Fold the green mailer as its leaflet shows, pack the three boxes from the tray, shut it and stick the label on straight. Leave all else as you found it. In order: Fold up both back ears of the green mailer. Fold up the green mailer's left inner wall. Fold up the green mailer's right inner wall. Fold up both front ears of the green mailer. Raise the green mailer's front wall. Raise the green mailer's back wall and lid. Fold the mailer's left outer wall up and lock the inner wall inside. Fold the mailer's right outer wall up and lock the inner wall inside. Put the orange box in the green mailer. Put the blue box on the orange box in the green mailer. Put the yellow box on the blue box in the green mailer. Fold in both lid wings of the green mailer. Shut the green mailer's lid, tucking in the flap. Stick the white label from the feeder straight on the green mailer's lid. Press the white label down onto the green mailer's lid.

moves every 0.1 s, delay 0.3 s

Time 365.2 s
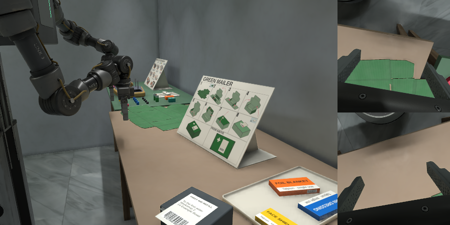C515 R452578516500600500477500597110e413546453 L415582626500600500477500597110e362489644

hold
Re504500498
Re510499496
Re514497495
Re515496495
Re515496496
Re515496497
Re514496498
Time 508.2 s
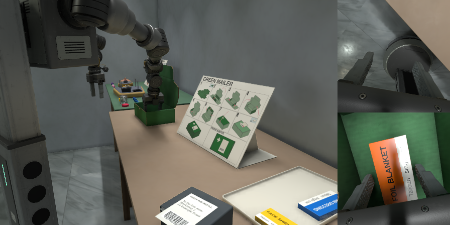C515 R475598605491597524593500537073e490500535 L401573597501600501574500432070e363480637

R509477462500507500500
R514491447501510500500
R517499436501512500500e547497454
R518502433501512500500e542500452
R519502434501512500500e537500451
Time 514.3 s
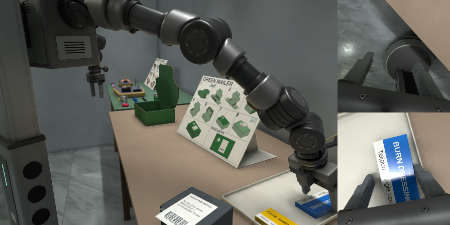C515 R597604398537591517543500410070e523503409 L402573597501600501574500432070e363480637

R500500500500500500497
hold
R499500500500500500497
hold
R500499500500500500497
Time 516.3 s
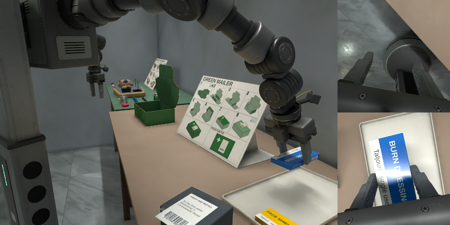C515 R579580415534591522556499417057e508476385 L402573597501600501574500432070e363480637

R450502550501488500500e498500497
R453501552501488501500e503504503
R455501554500487501500
R457502555500487501500
R460501557500488500500
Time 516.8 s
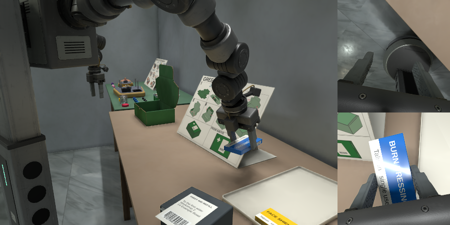C515 R552580441528591530573500432057e505474382 L402573597501600501574500432070e363480637

R462500558500488500500
R465500559500488501500
R467500562501487501500
R469500562501488500500e533517551
R469500562500488500500e533516561
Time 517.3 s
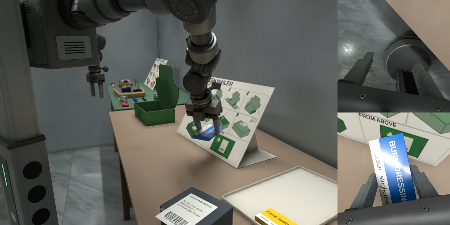C515 R531580472520591535587499450057e518480396 L402573597501600501574500432070e363480637

R469499563500487500500e531514567
R469500562500488501500
R470499562500488501500
R469499563500488500500
R469500562500488500500e507506578
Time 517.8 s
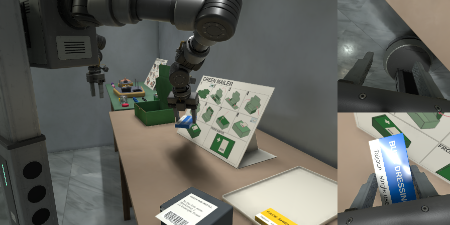C515 R514580506511591539596500472057e534489428 L402573597501600501574500432070e363480637

R468500563500487500500e500504578
R469499562500487500500e494502573
R470499561500488500500
R471499562501488500500
R472500562501488500500
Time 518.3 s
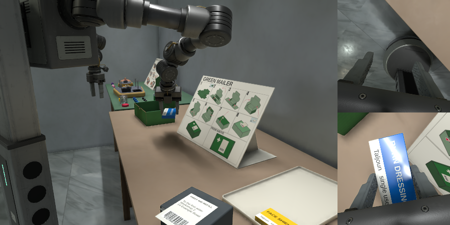C515 R497581540502591540600500495057e537492470 L402573597501600501574500432070e363480637

R474501563500488500500
R476500565500488500500e472499556
R479500565500488500500e469497553
R480501564501488500500e466499549
R481501565501488500500
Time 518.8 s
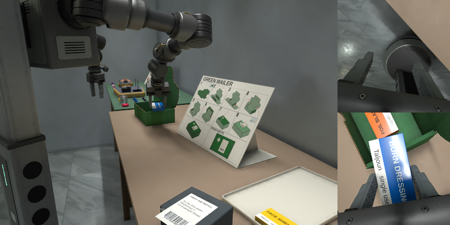C515 R482581574493592540598500518057e525494503 L402573597501600501574500432070e363480637

R483500561501488500500
R489500538
R497500513
hold
hold
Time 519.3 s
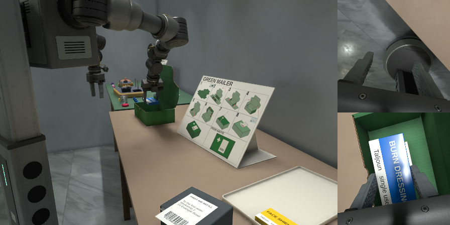C515 R472581605485591537593501537057e505494526 L401573597501600501574500432070e363480637

hold
hold
R500500501
hold
hold
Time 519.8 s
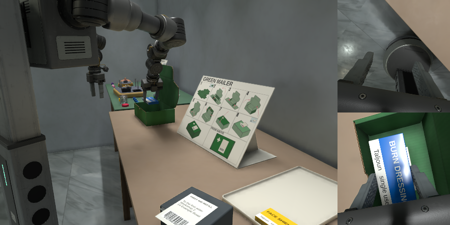C515 R473581605485591538593500536057e505494526 L402573597501600501574500432070e363480637

hold
R502513501
R503527502
R503533501
R504531501
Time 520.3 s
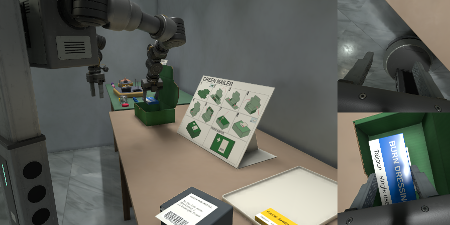C515 R473583605485591538593500536057e505495526 L402573597501600501574500432070e363480637

R503526500
R502521500
R501515500
R500510500500499499513
R500505500
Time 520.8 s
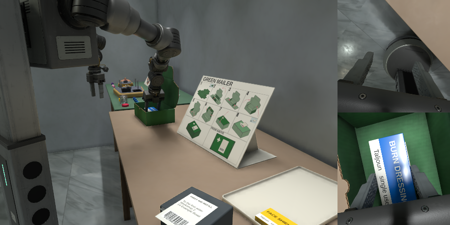C515 R475599606485591538593500536057e500505527 L402573597501600501574500432070e363480637

R500502500500500500500
hold
hold
hold
hold
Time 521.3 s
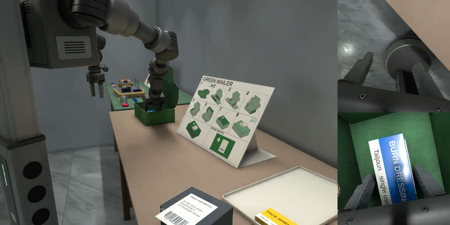C515 R475602606485591538593500537070e498507527 L401573597501600501574500432070e363480637

hold
R500499499
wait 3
R500482500
R500465499
R501456496500502500500
R503459489500504500500
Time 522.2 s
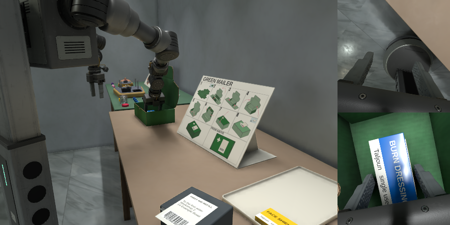C515 R475599605485591538593500537070e500505527 L402573597501600501574500432070e363480637

R508471472499510501500
R512487454499517502500
R515497442499521502500
R517502437499523502500
R518503435499524502500e528503457
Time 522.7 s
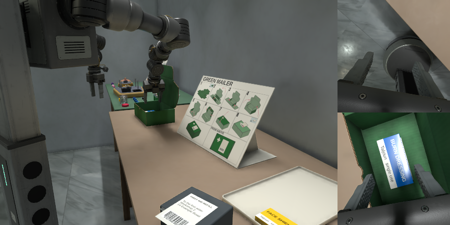C515 R478582594490591539597501523070e514495517 L401573597501600500574500432070e363480637

R519503435499524502500
R520503437498523502500
R522503437498523502500
R525502436499524502500
R527502437499524502500
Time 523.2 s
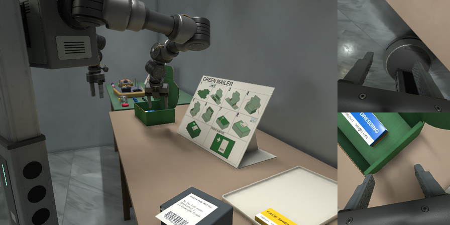C515 R488582560504592540598504480070e529497493 L401573597501600501574500432070e363480637

R527502437498524502500e512494455
R527502438498524501500e511493454
R527501439498523501500e507495449
R526502438498523502500e504493445
R526502437499524502500e501490441
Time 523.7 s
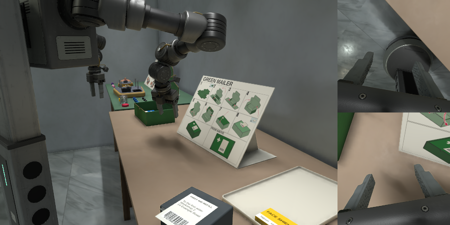C515 R502583526518593533579507439070e536496467 L402573597501600501574500432070e363480637

R527501437499524501497
R526501437499523501500
R526501438499523502497
R526501437499524502500
R526501437499524501500
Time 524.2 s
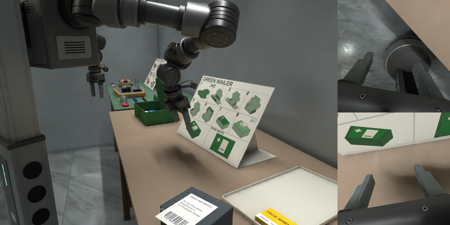C515 R517583493527594522545508411067e536491434 L402573597501600501574500432070e363480637

R526500437498523501500
R525500438499523502500
R525500438499524502500
R525501437499524501500
R525500437499523501500
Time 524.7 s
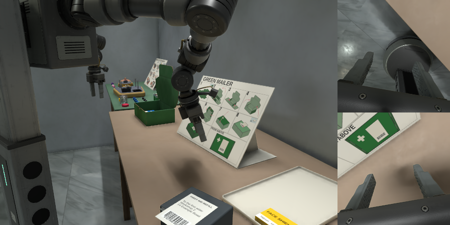C515 R531584459530595507502507400067e523483402 L402573597501600501574500432070e363480637

R525500437499523502500e475488474
R525500437499524502500e478492479
R525501437499524501500e482495483
R524501437498523501500
R524500437498524502500
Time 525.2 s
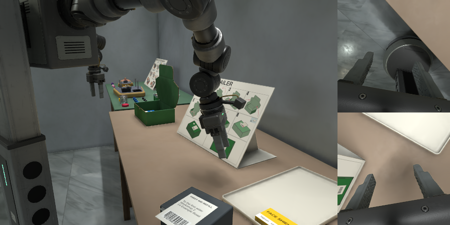C515 R544584425526596493459505409067e509476386 L401573597501600501574500432070e363480637

R524500438499524502500
R523501439499523501500
R521506446499520501500
R517514457499516501500
R510528475499510500500
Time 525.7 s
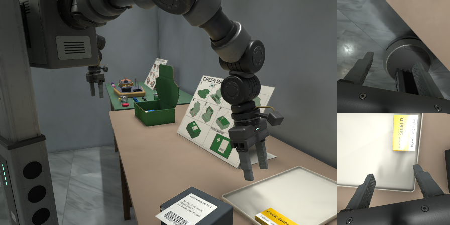C515 R557585391517597481423501436067e506474383 L402573597501600501574500432070e363480637

R504536491
R501526499
hold
hold
R499499501
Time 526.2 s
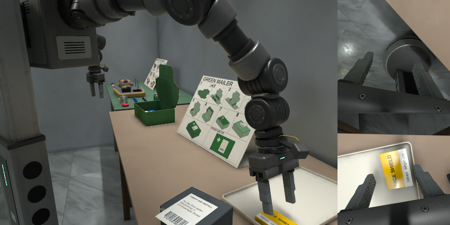C515 R562598378513597478414500449067e515480392 L402573597501600501574500432070e363480637

hold
hold
R500501501
R500501501
hold
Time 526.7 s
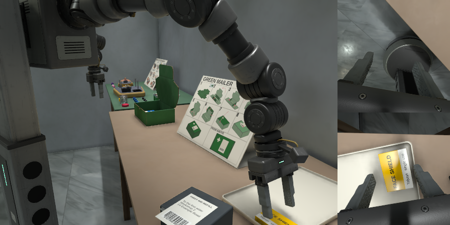C515 R562598378514597478414500449067e515480392 L402573597501600501574500432070e363480637

hold
hold
R499507499
R498514498
R499515499
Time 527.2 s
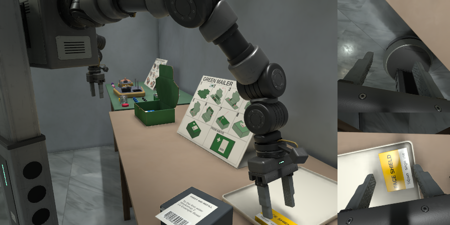C515 R562598379514597478414500448067e515481392 L402573597501600501574500432070e363480637

R500511500
R501506501
R503501502
R506499504
R507500505500501500500
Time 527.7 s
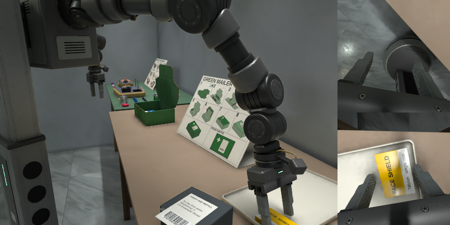C515 R562604378513597478414500449067e518484396 L402573597501600501574500432070e363480637

R504504502
R501506500500500500497
R499505499500499500496
hold
hold
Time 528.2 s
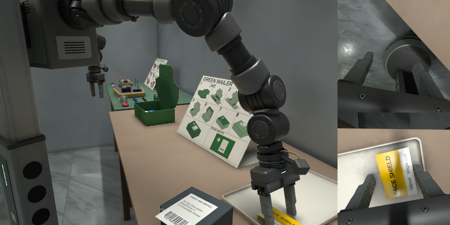C515 R564606380513597478414500449067e520486399 L402573597501600501574500432070e363480637

R500499500500500500497
hold
R500499500500501500497
hold
R500500500500500500497
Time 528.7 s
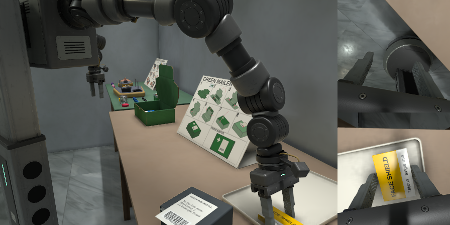C515 R564606380513597478414500449060e520486399 L402573597501600501574500432070e363480637

hold
R500498500500500500497
R500487500
R500473500
R499459500
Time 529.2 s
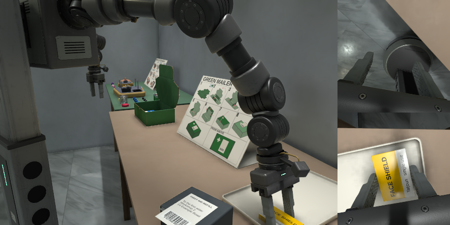C515 R564606380513597478414500449054e520486399 L402573597501600501574500432070e363480637

R498452502500499500500
R494456511500496500500e479479478 Le501500500
R490465523500491500500
R485480539500485501500
R480491554500480501500
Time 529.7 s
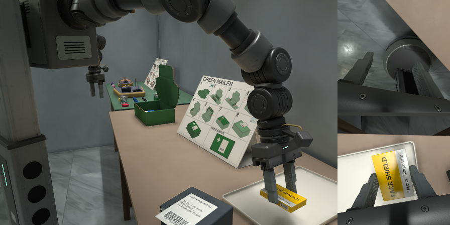C515 R563585381514597478415501447054e510475387 L401573597501600501574500432070e363480637

R476498561500477500500
R474500563500476500500
R474501564500476500500
R474502564500476500500
R474501563500476501500
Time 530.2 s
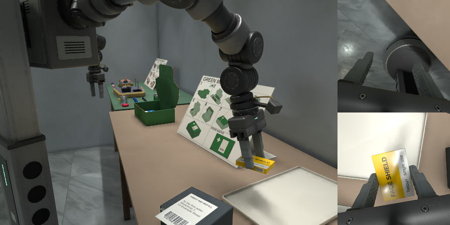C515 R552579409521596484440500420054e507472384 L402573597501600501574500432070e363480637

R474501564501476501500
R474501564501476501500
R473501563500476500500
R473500564500476500500e529521543
R473500565500476500500e531520551
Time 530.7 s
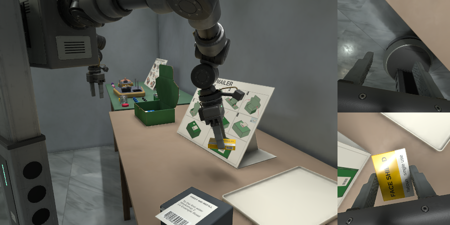C515 R538580444525597495481500402054e518479395 L402573597501600501574500432070e363480637

R474500564500476500500
R473501564500476501500
R473500563500476501500e521512568
R472500564500476500500e519502577
R472500564500476500500e514494580
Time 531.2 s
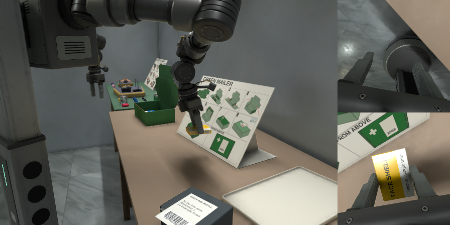C515 R523580478525597507527500404054e533490424 L402573597501600501574500432070e363480637

R472500563500476500500e506495576
R472500563500476500500e499501568
R472500563500476500500e493504563
R472500563501476501500e489503556
R472500563501476501500
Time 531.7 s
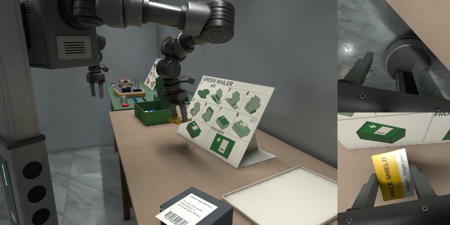C515 R508580513520597517566500425054e538490464 L402573597501600501574500432070e363480637

R472500563501476500500
R472500563500475500500
R473500563500476500500
R474500564501476500500
R476500564501476500500e474499543
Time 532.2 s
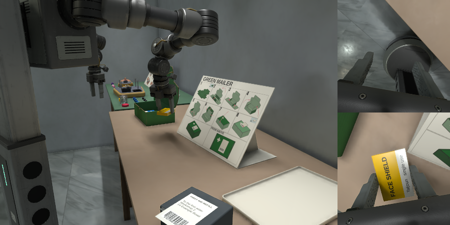C515 R493581547510597523593500462054e530492493 L402573597501600501574500432070e363480637

R478500563501476500500e471496543
R480501564501476500500e467496543
R480501564500476500500
R481501564500476500500
R483501560501478500500
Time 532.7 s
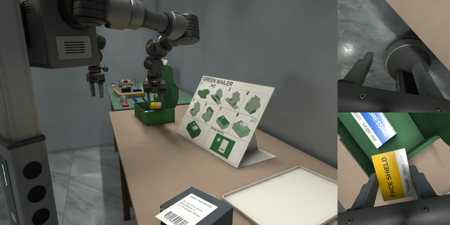C515 R480581582498597526600500507054e514492518 L402573597501600501574500432070e363480637

R490500537501486500500
R497499513
hold
R503500498
R502503499
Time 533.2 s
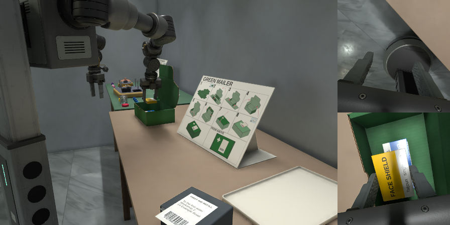C515 R472582606490597523593500537054e495491534 L401573597501600500574500432070e363480637

R502516501
R504529502
R505533501
R505529500
R503522500
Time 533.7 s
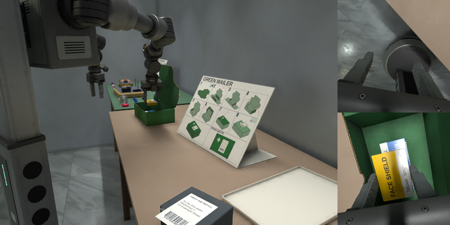C515 R474588606490597524593500537054e493495534 L401573597501600501574500432070e363480637

R500514500500500500512
R500506500
hold
hold
hold
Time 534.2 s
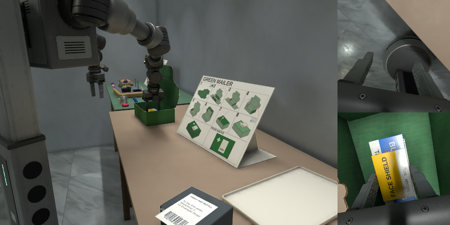C515 R475598606490597524593501537055e489502535 L401573597501600501574500432070e363480637

R500500500
hold
hold
hold
hold
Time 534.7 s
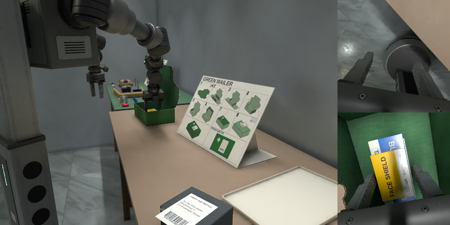C515 R475599606490597524593500537066e488502535 L402573597501600501574500432070e363480637

hold
R500499499
R500499498
hold
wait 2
R500483500
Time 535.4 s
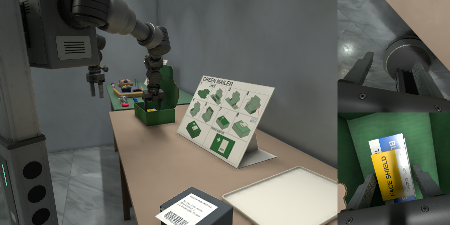C515 R475598605490597524593500537066e489502535 L401573597501600501574500432070e363480637

R500465499
R500458495500504500500
R499462486498508500500
R499470473496516501500
R500480462494524501503
R500486456493527501500
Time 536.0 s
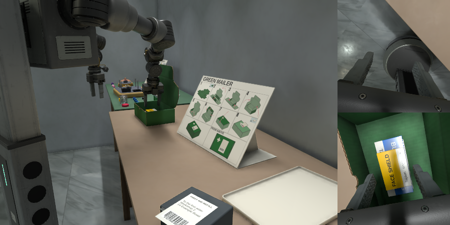C515 R475585604491597524594500533066e498492532 L401573597501600501574500432070e363480637

R499487455492527502500
R499487455492528502500e517489486
R498487455493529501500e514477490
R498487454492528501500e510469494
R498486453492528502500e510468494
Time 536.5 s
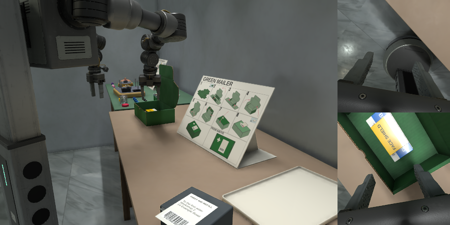C515 R475574583498599515599504489069e509487524 L402573597501600501574500432070e363480637

R498486454492528502500e509470492 Le500501500
R498488456492527502500e508474491
R499493472495517501500
R500498489
hold
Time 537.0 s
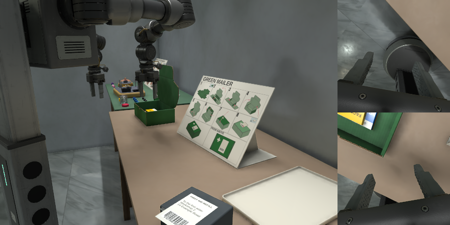C515 R474567559500600504581502441069e515472519 L401573597501600501574500432070e363480637

R499500501499500500500
hold
hold
B499500505
B498500515
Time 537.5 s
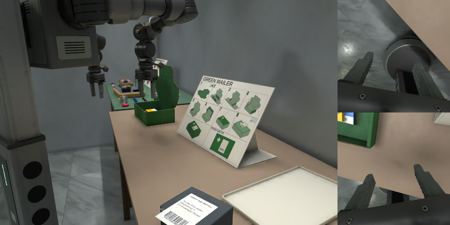C515 R474566554500600500574500433069e515471519 L402573597501600501574500432070e363480637

R500500500 B496500527
B495500537
L497500500 B493500546
R498500500 B492500555
B490499563
